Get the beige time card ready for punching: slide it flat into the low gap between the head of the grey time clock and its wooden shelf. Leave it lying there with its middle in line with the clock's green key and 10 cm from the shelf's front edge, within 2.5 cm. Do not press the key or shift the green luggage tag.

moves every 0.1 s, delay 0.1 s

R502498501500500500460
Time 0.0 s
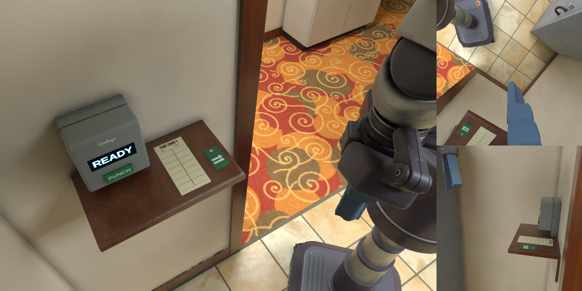C551 R550624316501600501477501403116e595530348

R497501505499501501460
R490505511497503501460
R480509520496505502460
R471514527494506504460
R466517529493507505460
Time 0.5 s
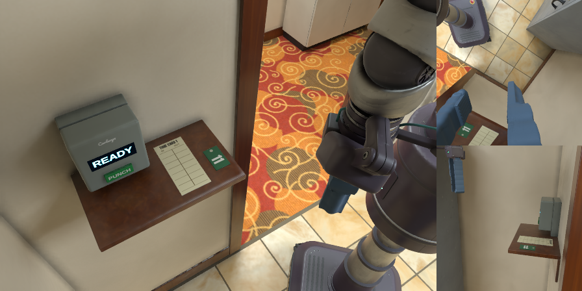C551 R541628323498600495471494405048e591531356

R466520531493508504460
R465520531493508504472
R464520531493508505500
R467521531494507505500
R467522530494507505500
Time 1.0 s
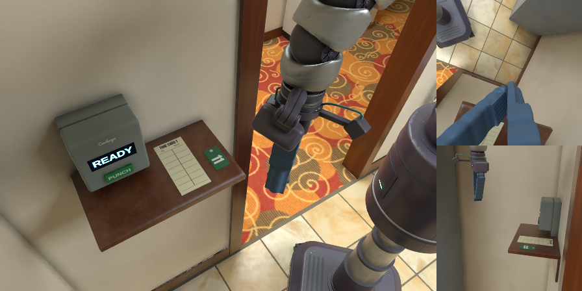C551 R522640339491598482458480411000e579538374

R467523530494508506500
R467523530494508506500
R467523529494507505500
R468525529495507504500
R468527528495507505500
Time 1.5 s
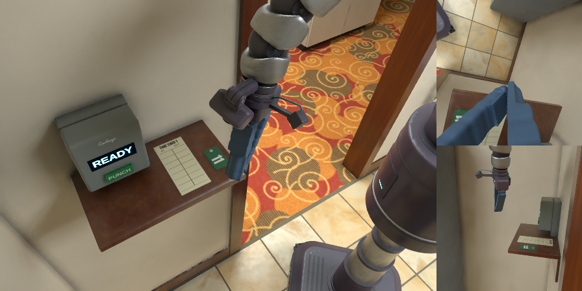C551 R504654354482594473449467420000e567549391

R469528528495507505500
R470529527495506505500
R470530526496506505500
R473531525496506504500
R476532522496506503500
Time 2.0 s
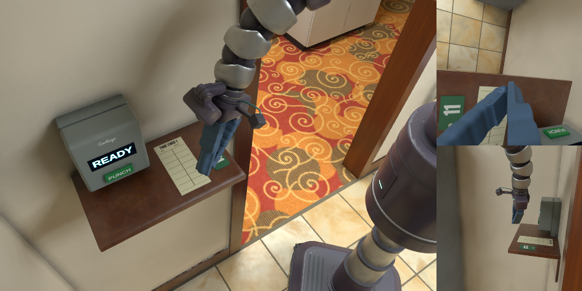C551 R487671368473590466443457430000e556565405

R482527516498505503500
R489520510499503503500
R495511505
R499503502
hold
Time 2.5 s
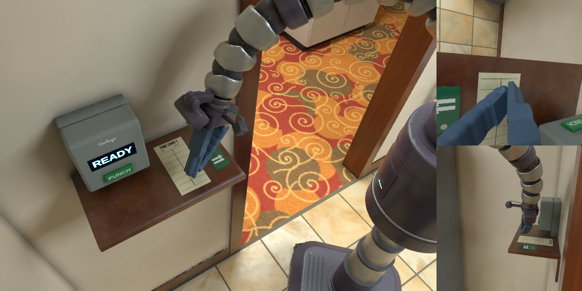C551 R481681373469588464442453434000e552575409

R501498501
hold
hold
hold
R501496500
hold
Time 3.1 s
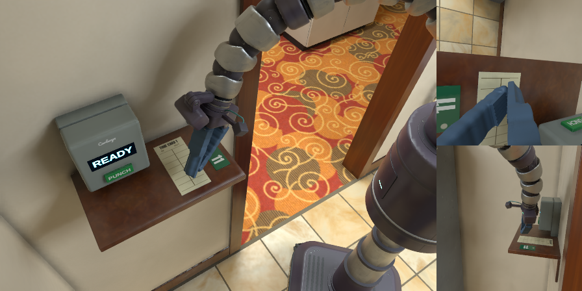C551 R481681373469588465442453434000e553575409

hold
hold
R501507499
R500515498
R500518499
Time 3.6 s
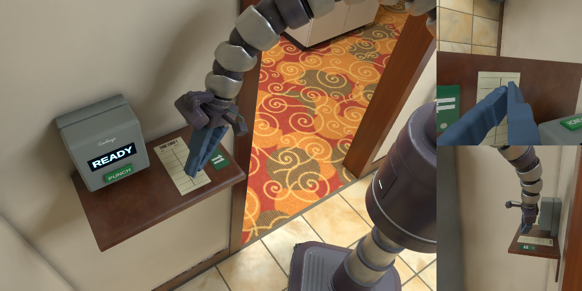C551 R481683373469588465442453434000e551577408

R500515500
R501512500
R502508500
R502504500
hold
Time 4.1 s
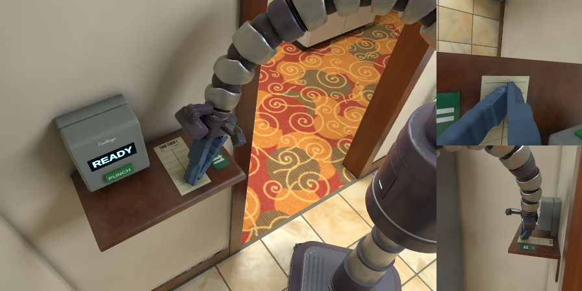C551 R481689373468588464442452434000e550581409

hold
R502503498
R501503495
R499503490
R497503486
R496503482
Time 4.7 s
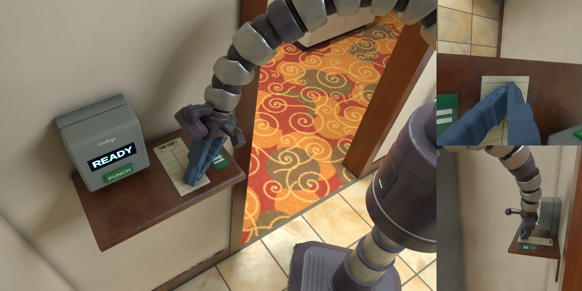C551 R480689372468588465442452434000e550581407

R495503481500499500500
R493503481
R491503483
R488503484
R485503486
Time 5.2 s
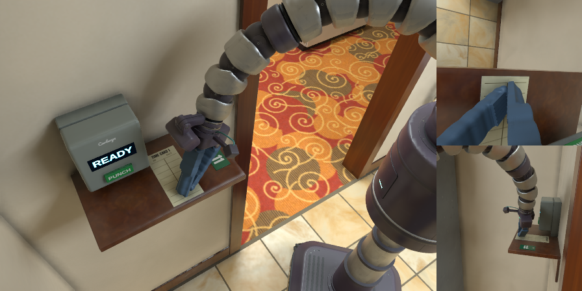C551 R475689363469588464442453434000e545583398

R484503487500499500500
R486503488
R484503489
R484503488
R484503488
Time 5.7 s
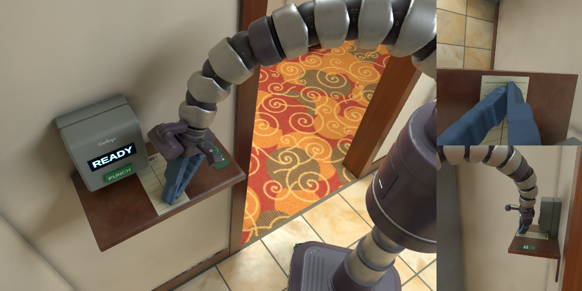C551 R466689357470588464443453433000e539588389

R485503488
R484503488
R485503488
R484502488501499501500
R485502488
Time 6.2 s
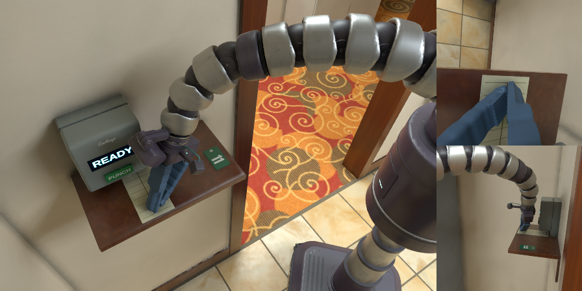C551 R457689352470588464443453433000e533595381

R487502490
R490502491
R493502493
R497502495
R499502497
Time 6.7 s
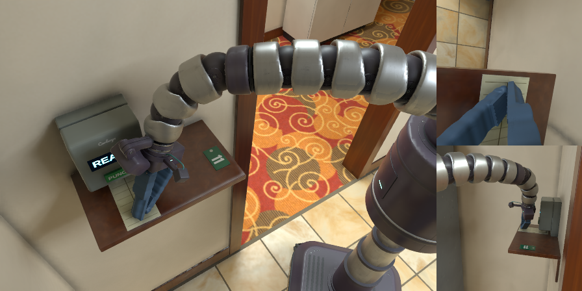C551 R450690348470588464443453432000e530600376

hold
hold
hold
R501491499500500500540
R502479499500500500540
R506463498500500500540e507478499
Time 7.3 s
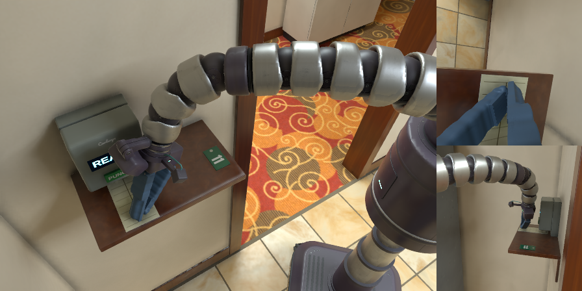C551 R450686347470588464444453432013e531598376

R513454497500500500540e511470498
R519452494500500500540
R524455492500500499540
R528461489500500499540
R529469489500500499529
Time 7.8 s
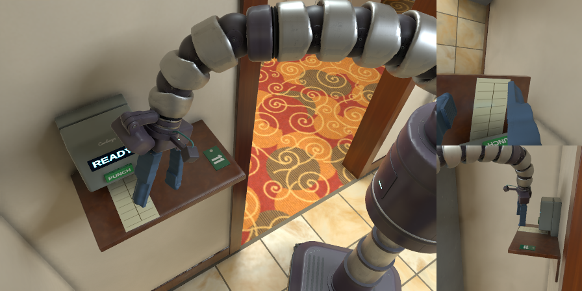C551 R458665344469588464444453432097e538581377

R525478492
R518486495
R510494498
R504496499
hold
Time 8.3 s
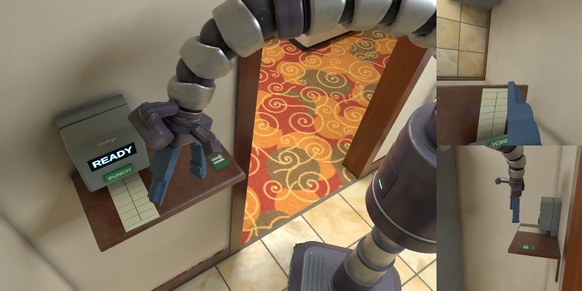C551 R467657340469588465443453432115e546568379

hold
hold
hold
R502498501
hold
R502498502
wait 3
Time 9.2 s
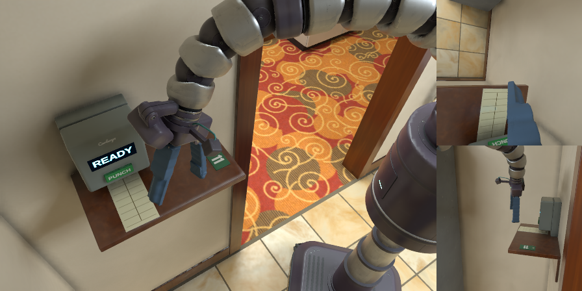C551 R467657340470588464443453432115e546568379

hold
hold
hold
hold
hold
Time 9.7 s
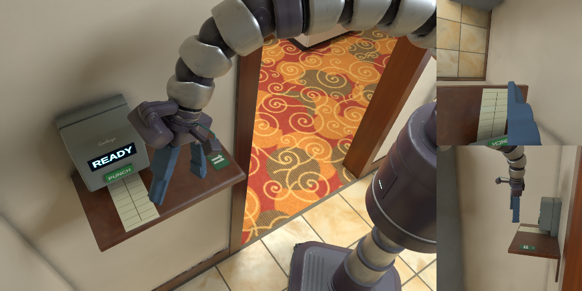C551 R467657340470588464443453432115e546568379

hold
hold
hold
hold
hold
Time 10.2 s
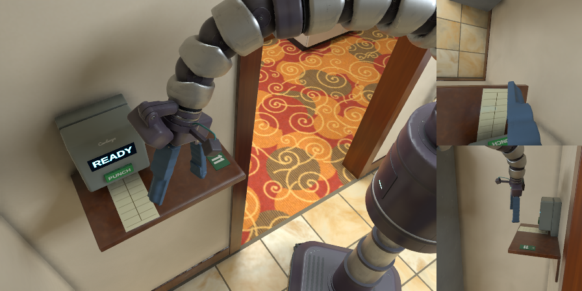C551 R467657340470588464443453432115e546568379

done
